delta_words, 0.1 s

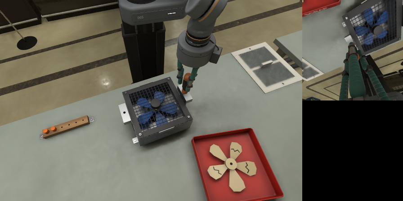R 110 516 372, 0 100 0, -81 0 -59, 34. Base. Camera 687, -4 86 50, 100 4 0

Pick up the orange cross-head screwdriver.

R up 7 ccw 2 close 9
